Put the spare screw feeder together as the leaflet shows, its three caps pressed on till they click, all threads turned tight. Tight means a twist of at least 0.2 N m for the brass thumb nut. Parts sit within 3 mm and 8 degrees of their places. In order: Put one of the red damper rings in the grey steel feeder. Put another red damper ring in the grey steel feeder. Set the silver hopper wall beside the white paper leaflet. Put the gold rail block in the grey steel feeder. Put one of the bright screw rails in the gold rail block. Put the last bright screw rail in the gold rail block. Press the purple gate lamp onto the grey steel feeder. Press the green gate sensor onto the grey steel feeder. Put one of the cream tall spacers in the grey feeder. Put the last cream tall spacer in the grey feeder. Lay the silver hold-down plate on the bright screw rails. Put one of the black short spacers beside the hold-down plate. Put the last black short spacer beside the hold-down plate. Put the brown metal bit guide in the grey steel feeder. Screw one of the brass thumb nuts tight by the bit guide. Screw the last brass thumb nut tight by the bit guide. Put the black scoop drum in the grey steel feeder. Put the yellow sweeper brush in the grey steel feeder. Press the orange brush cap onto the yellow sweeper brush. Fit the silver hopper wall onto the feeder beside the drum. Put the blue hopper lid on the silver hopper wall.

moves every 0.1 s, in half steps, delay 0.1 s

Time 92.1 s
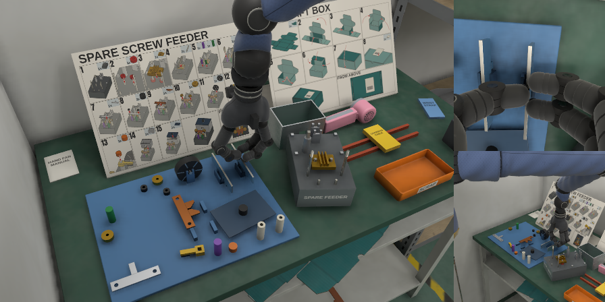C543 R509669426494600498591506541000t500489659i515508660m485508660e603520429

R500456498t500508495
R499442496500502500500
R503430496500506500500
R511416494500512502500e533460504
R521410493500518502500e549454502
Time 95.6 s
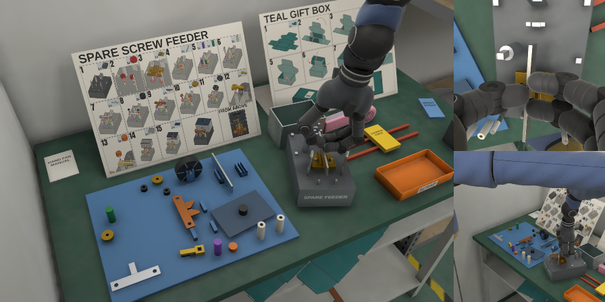C543 R554652417484599501599516499000t500489660i515508660m485507660e662512420

R502498498501498506500
R500498498501496508500
R499498496501496508500
R501496496501498508500
R499496496501498508500
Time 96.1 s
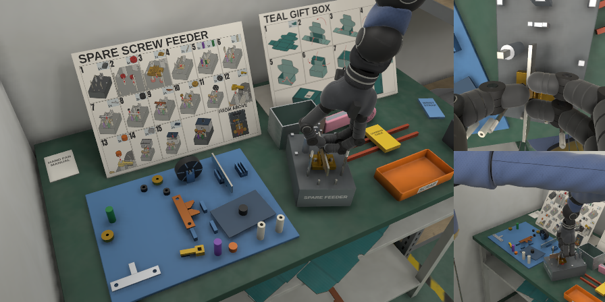C543 R554652417477597501597522502000t500489660i515508660m485507660e668513418

R500498498501498506500
R500500498501498504500
hold
R499502496
R499504496
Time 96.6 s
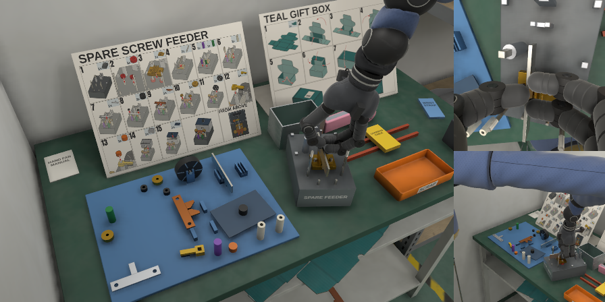C543 R554653417474596501596526503000t500488660i515508660m485507660e670514417

hold
hold
R501502496m500495498
R501498496
R501496496
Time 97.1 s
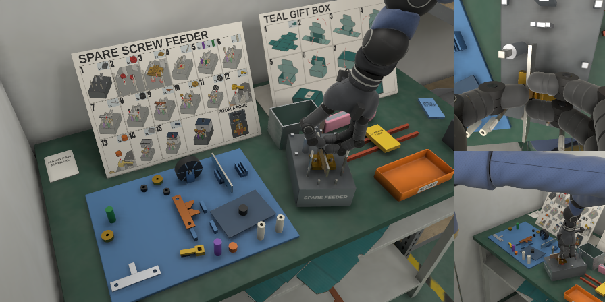C543 R554653417474596501596526503000t500488659i515507660m485507660e670514417

R499494496
hold
hold
hold
R500494498499500496500
